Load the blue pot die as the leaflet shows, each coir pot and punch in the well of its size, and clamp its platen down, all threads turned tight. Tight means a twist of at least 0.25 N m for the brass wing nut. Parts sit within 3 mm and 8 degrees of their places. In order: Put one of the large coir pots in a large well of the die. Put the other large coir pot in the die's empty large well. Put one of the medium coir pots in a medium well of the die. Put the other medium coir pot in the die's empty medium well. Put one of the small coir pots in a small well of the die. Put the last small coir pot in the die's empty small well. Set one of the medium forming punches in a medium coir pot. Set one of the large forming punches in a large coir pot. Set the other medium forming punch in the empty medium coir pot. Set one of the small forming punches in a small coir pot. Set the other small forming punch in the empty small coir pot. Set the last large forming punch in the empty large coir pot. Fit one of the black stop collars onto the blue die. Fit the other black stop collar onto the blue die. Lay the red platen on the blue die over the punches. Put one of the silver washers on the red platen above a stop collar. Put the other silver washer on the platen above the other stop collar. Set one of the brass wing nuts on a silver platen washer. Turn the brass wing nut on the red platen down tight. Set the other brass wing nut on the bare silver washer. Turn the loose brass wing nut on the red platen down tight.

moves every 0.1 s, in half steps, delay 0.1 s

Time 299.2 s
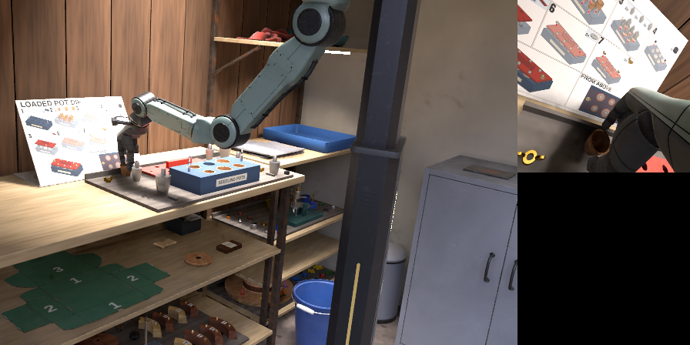C515 R391619693500600500448500585033t519520649i520592650m508552590r487548580e484570627

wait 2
Rt500501500i500498500
Rt500505500i500494500
Rt500508500i500491500
Rt500510500i500494500
Rt500505500i500494500
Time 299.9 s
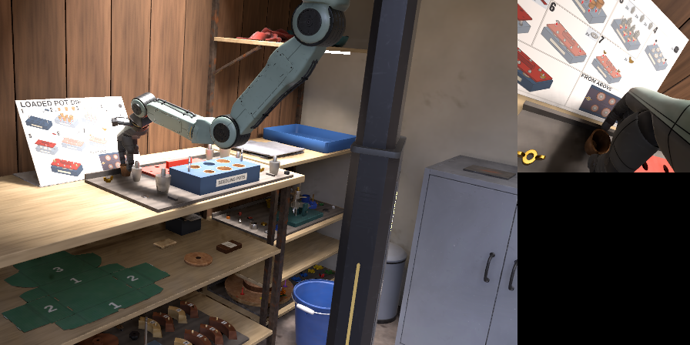C515 R391619694500600500448500585026t519524649i520586650m508552590r487548580e485570627

Rt500499500i500496499m500500499r500500499
R499496498t500499500m500500497r500500498
R500482500m500500497r500500497
R502466499t501505499i501497500m500500497r500500497
R507448501i500497500
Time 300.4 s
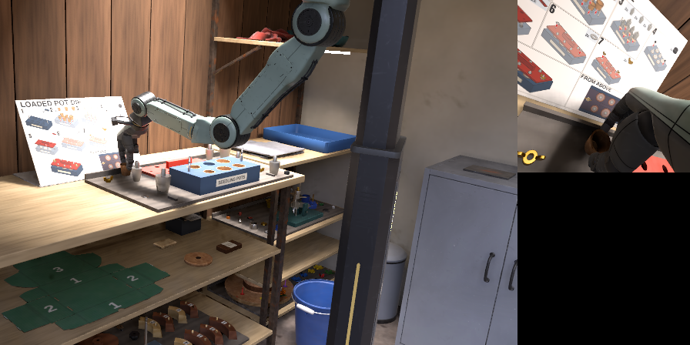C515 R391618693500600500448500585024t519525649i520583650m508552588r487549579e484570627

R516434501
R538426503
R561428505
R581440508
R594458508
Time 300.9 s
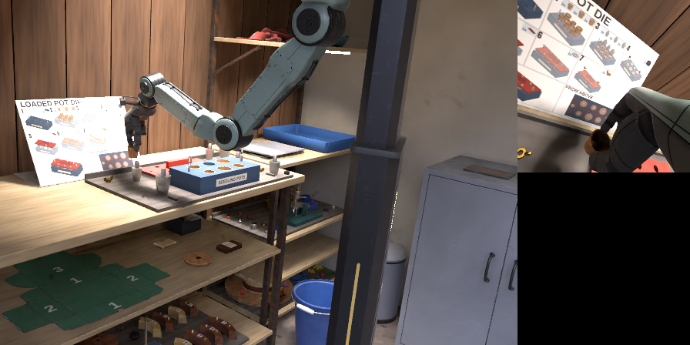C515 R399599694499600501448499585022t520527648i520583650m508552586r487549576e488571627

R601474509
R604484510
R606494509
R606500509
R607504511
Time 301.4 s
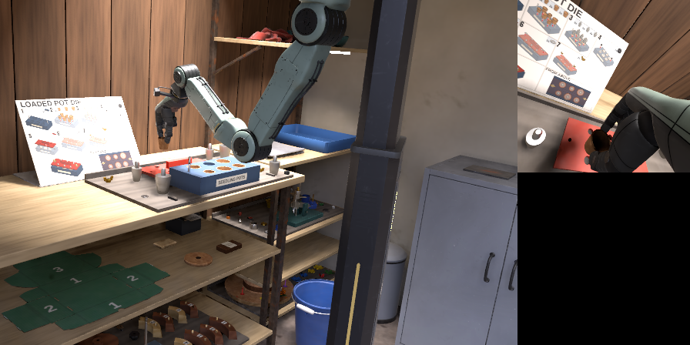C515 R424592696499600501448499585022t520527648i520583650m508552586r487549576e503580625

R607506511
R601510509
R594514508
R580520506
R564524506
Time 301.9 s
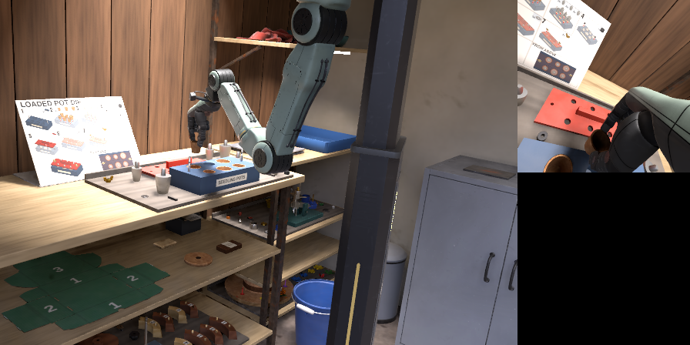C515 R455594699499600500448499585021t520527648i520582650m508552586r487549576e519586620

R540528504
R519530502
R506520499
hold
R500500500
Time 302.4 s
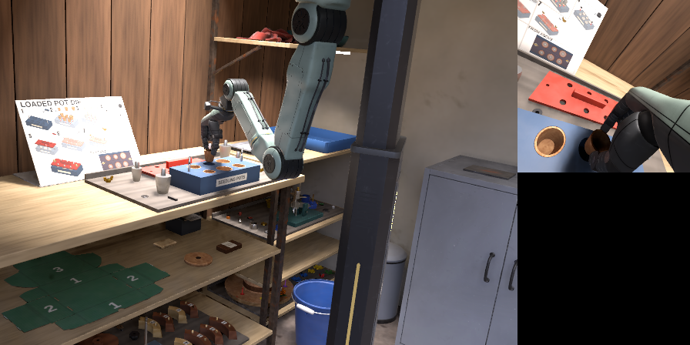C515 R465601700500600500448500585021t520527648i520582650m508552586r487549576e525588615

hold
R500502500
R500510500
R501522502
R501528502
R500530500
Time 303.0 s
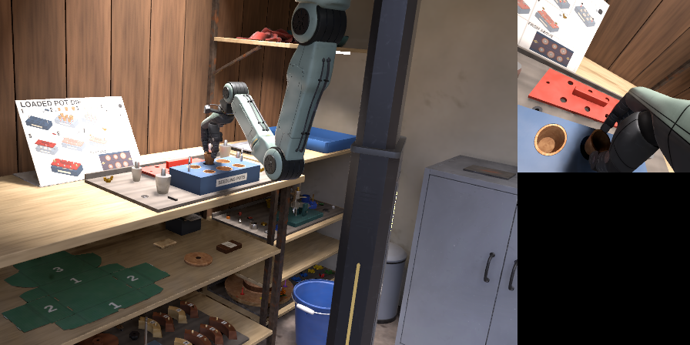C515 R465603700500600500448500585021t520527648i520582650m508552586r487549576e526588614

R499526498
R499520498
R500510500
hold
R500500500
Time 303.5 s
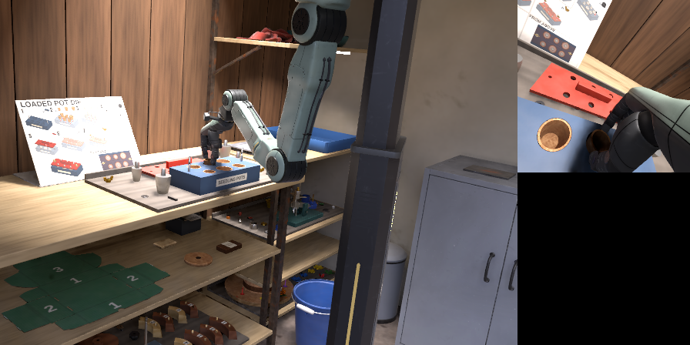C515 R465609700500600500448500585021t520527648i520582650m508552586r487549576e527589611

hold
Rt500501500m500500499r500500499
Ri500499500
Rt500499500i500501500m500500501r500500501
Rm500500501r500500501
Rt500499500i500501500
Rt500499500i500501500
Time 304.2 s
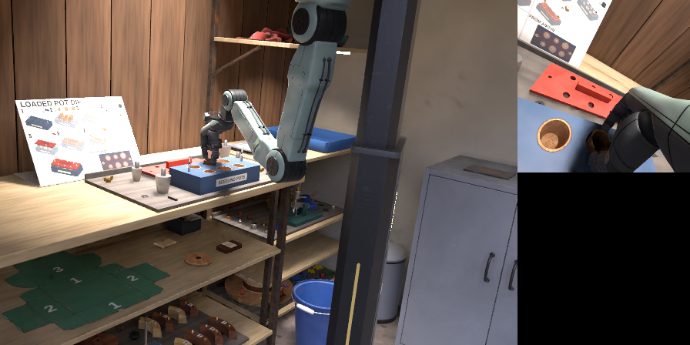C515 R465610700500600500448500585023t519526649i520583650m508552586r487549576e527589611

Rt500497500i499503500
Rt500493500i499509500m500500501r500500501
Rt500493500i499509500m500500502r500500502
Rm500500503r500500502
Rt500499500r500500502
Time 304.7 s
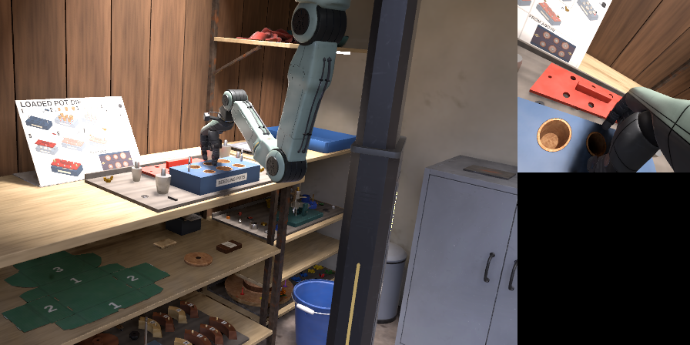C515 R465610700500600500448500585033t519520649i519592650m508552587r487548577e527589611

hold
R500496500
R500482500
R501464502
R507448510
R513436520
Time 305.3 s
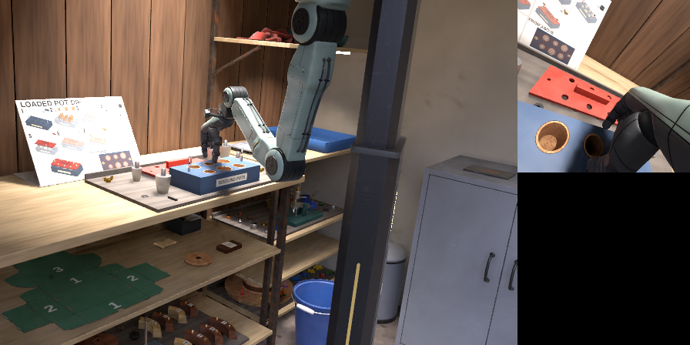C515 R465607700500600500448500585035t519519649i519594650m508552589r487548579e526588613

R524438542
R534446561499498498500
R543464575
R548480581500498500500
R550492585500498500500
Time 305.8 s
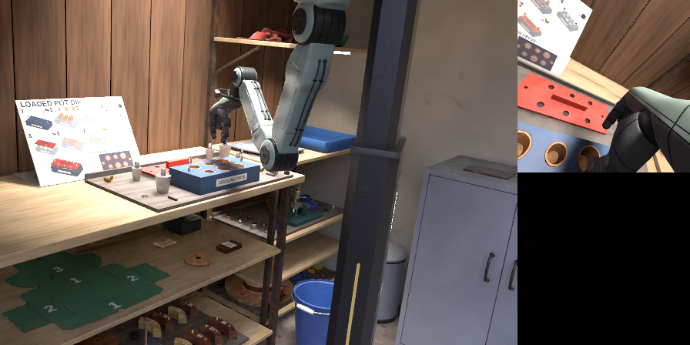C515 R471591711500600500447500585035t519519649i519594650m508552589r487548579e523584628

R550498585500498500500
R547506579
R544514572
R534522557502498499500
R526530543
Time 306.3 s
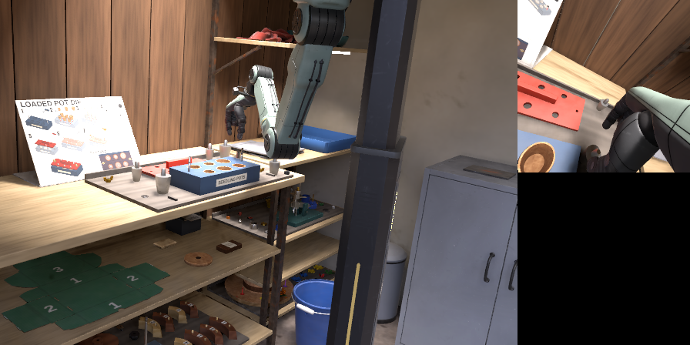C515 R486591736500600499446501584035t519519649i519594650m508552589r487548579e525578642

R515534524
R504532507
R500520500
R499506498
hold
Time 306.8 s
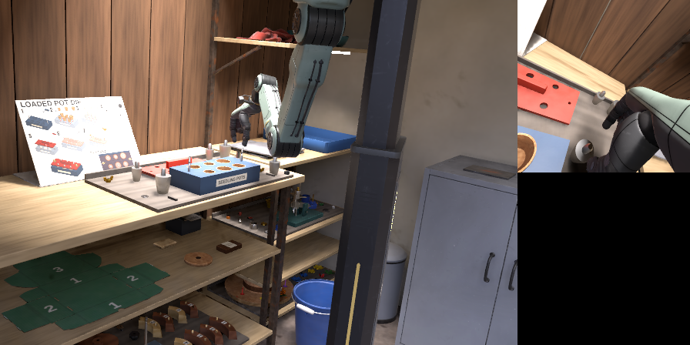C515 R490599742500600499445501584035t519519649i519594650m508552589r487548579e527578644

hold
R499510498t500502500i500497499
R499522498t500506500i500493499
R499530498t500509500i501491500
R499534498t500510500i501490500
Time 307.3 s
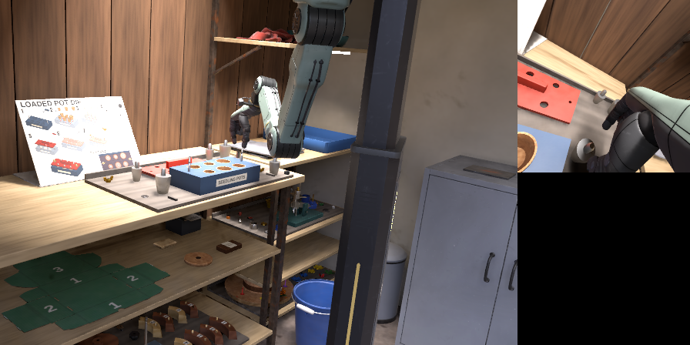C515 R490601742500600500445500584033t519520649i519592650m508552589r487548579e528578643

R500534500t500501500i500499500
R500528500t500501500i500498500m500500498r500500498
R500522500i500498500m499500501r500500501
R499518498t500504500i500496500r500500501
R499510498t500505500i500497500
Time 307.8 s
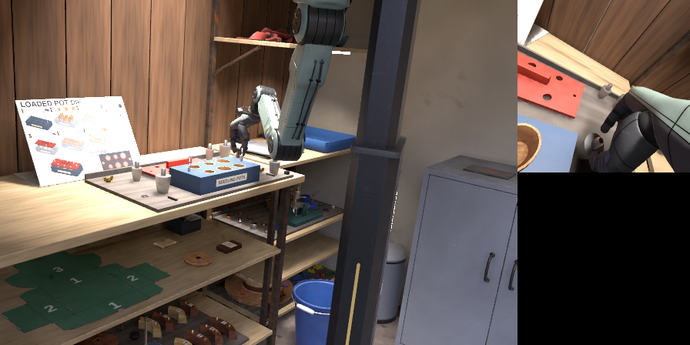C515 R490610742500600500445500584021t519527649i520583650m508552588r487548579e528580640

Rt500502500m500501500
Rt500502500i500497500m500500498r500500498
Rt500499500i500499500m500501500r500499500
Rt500504499i500496499m500500499r500500499
Rt500503500i500497500m500500501r500500501
Rt500504500i500496500m500500501
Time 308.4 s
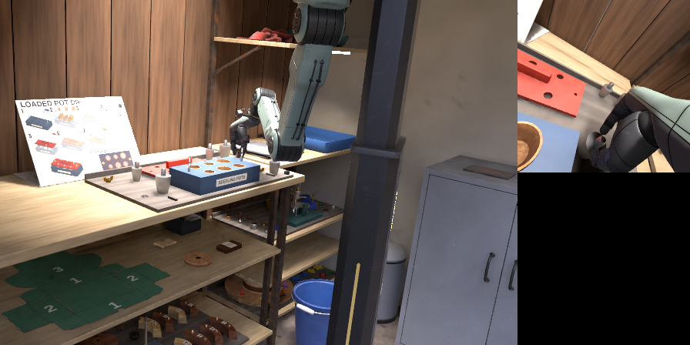C515 R490611742500600500445500584016t519531649i520579650m508552589r487548579e528580640

Rt500503500i500497500
Rt500504500i501496500
Ri501496500
Rt500503500i500496500
Rt500504500i500496500
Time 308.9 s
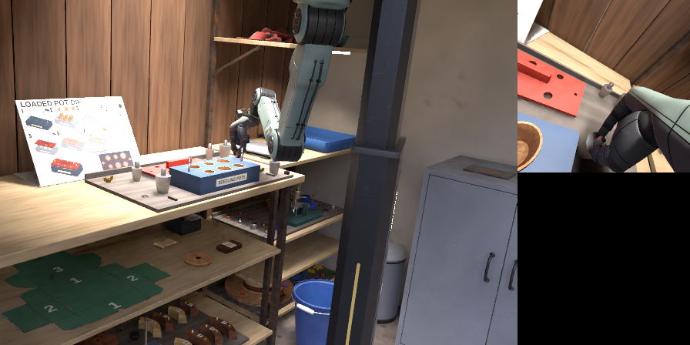C515 R490611742500600500445500584007t520537648i521574650m508552589r487548580e528580640

Ri500501500
Rt500501499i500498499
Rt500505498i501493498m500500498r500500498
Rt501510497i502488496m500500496r500500496
R500496500t501511497i502488496
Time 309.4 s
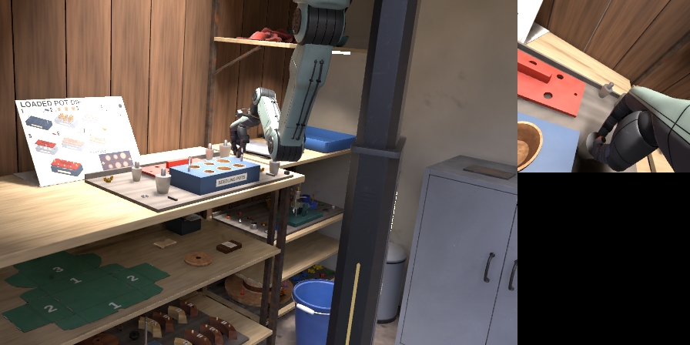C515 R490611742500600500445500584003t520540648i521571650m508553589r487548579e528580640

R500482500t501512497m500500496r500500496
R499464498m500500496r500500497
R497446495m500500496r500500497
R495430489t502511497m500500496r500501497
R485418476
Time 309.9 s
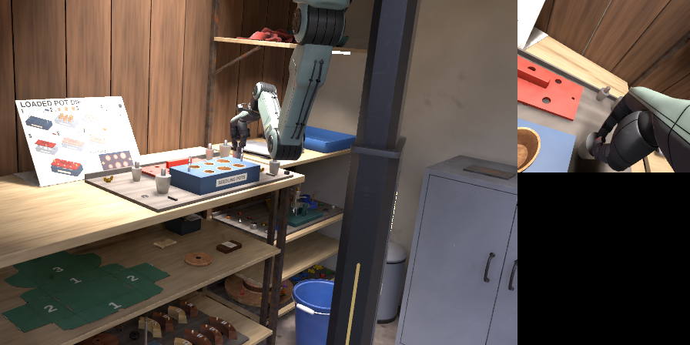C515 R489604742500600500445500584002t519540648i522570649m508553582r487548573e528579641

R474418462500498500500m500500496r500501497
R462430443
R454444427498498501500m500501497r500501497
R448462416
R445476414
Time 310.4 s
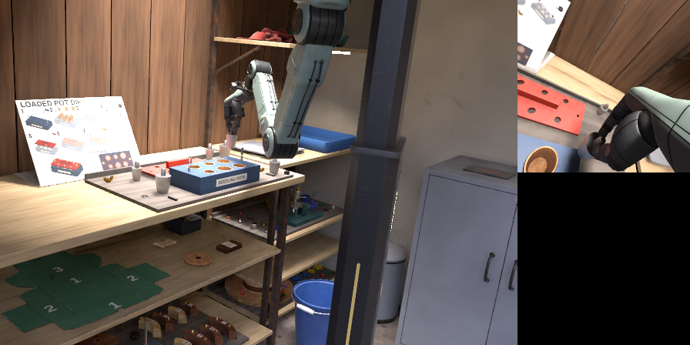C515 R481584729500600501444499583002t519540648i522570649m508553577r487550569e523579641

R442488413497498499500m500500499r500502499
R442496413
R443504410498496501500
R444508412
R446512417
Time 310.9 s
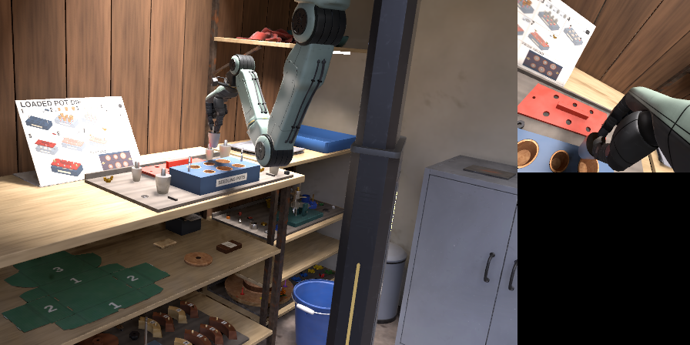C515 R467581708500600501443500582003t519540648i522570649m508554576r487552567e519583629

R452518424
R462528439500498500500
R470534455
R482538473
R494534488
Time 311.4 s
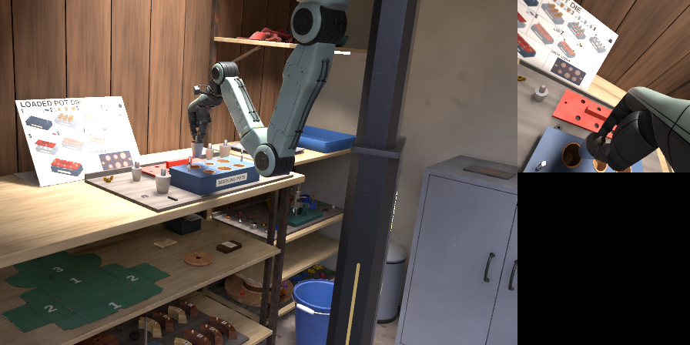C515 R453588687500600501442499582003t519540648i522570649m508554576r487552567e519587616

R498518496
R500506500
R500500500
hold
hold
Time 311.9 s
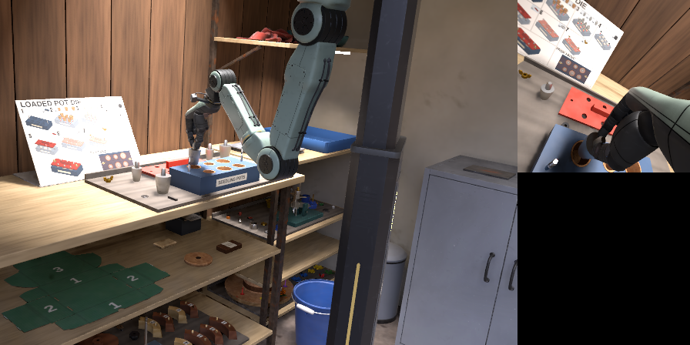C515 R452593685500600500442500581003t519540648i522570649m508554576r487552567e521588613

hold
R500514500
R500530500t503512496i501490497
R500542500
R500544500500500500500
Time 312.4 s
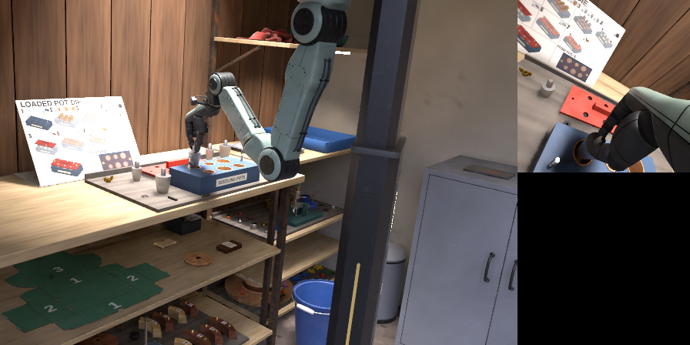C515 R452597685500600500442500581003t520540648i522570650m508554576r487552567e522588612

R502538499
R500528500t502510497
R500516500
hold
hold
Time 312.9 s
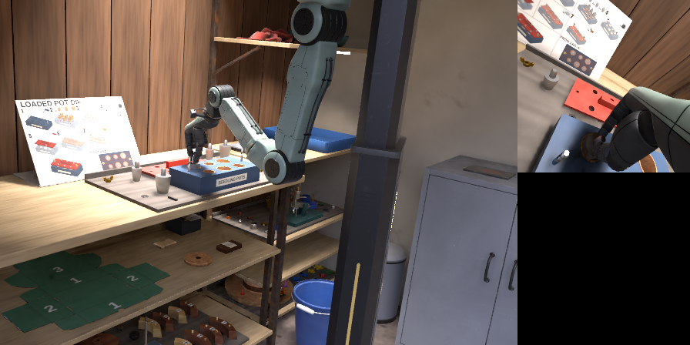C515 R452606685500600500442500581002t520541648i521571650m508554576r487552567e526589608

Rt501508498i501491497
Rt500503499i500497499
Rt500499500i500501500
hold
Ri500501500
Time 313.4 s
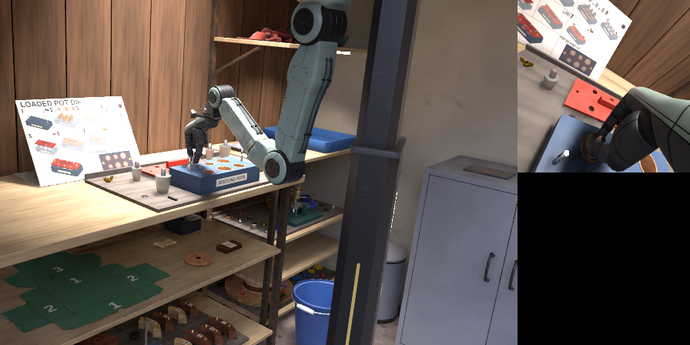C515 R452606685500600500442500581003t520540648i521571650m508554576r487552567e526589608

Rt500499500i500501500
Rt500497500i499503500
Rt500492500i499507500m500499503r500498504
Rt500492500i499508500m500499505r500498506
Rm500499509r500499506
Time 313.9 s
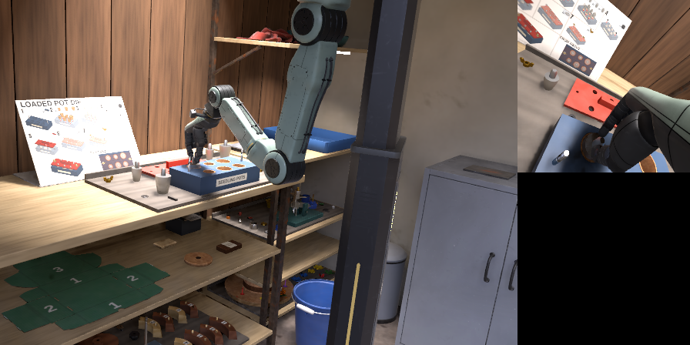C515 R452606685500600500442500581010t520536648i521576650m508553576r487552568e526589608

Rt500498501m500499508r500499507
Rm500501505r500499506
R500498500m500500503r500498505
R500482500m500500503
R499462498m500500503
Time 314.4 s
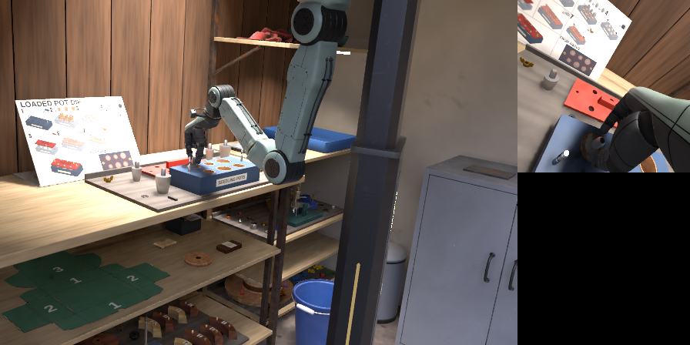C515 R452606685500600500442500581018t520530649i520582650m508553586r487549579e526589608

R495444489
R486438478
R473442456499498498500
R459456433
R450474420500498500500
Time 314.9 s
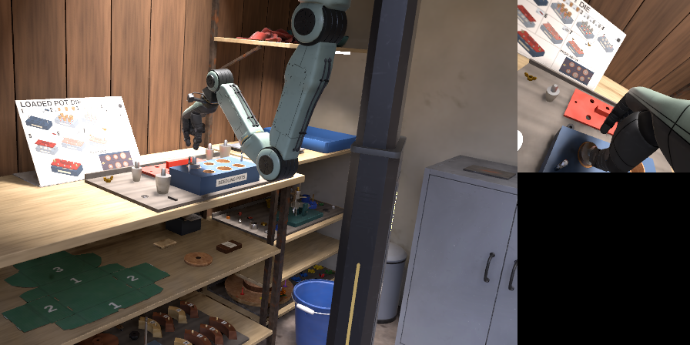C515 R450593682500600501442499581018t520530649i520582650m508552589r487548580e520588612

R447492415
R449504418498498501500
R455512424497496499500
R465522440
R473532456
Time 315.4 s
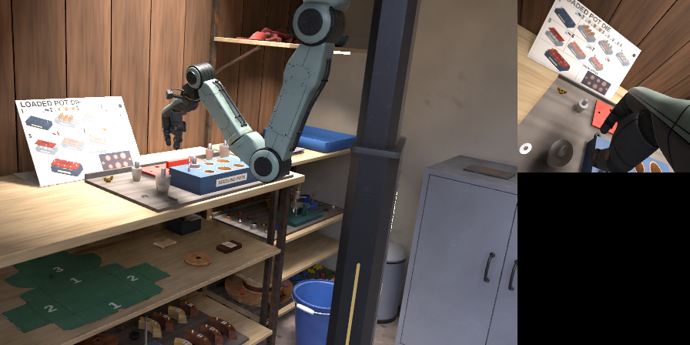C515 R436589658500600500440500580018t520530649i520582650m508552589r487548580e516588606

R485536474
R493532490
R499520498
hold
hold
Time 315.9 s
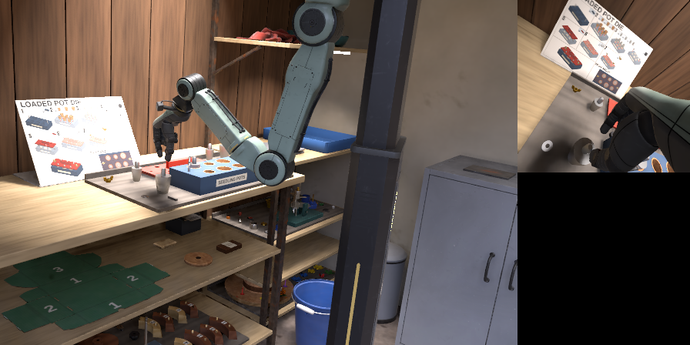C515 R432597651501600500440500580018t520530649i520582650m508552589r487548580e519588603

hold
R500516500t500503499i500498499
R498532501t500507499i501494499m500500499r500501499
R498540501t500502500i500499500m500500501r500501500
R500544500t500505499i500496499m500500499r500500499
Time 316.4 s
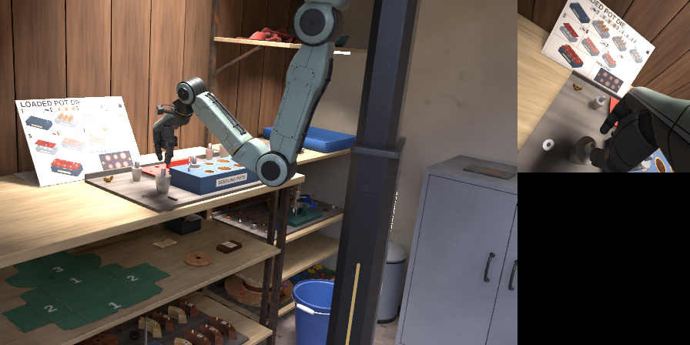C515 R431601651500600500440500580014t520533648i521579649m508552589r487548579e520589602

R502538499501500502500t499498500i499502500m500500501r500500501
R502526499
R502514499i500502501r500500501
hold
hold
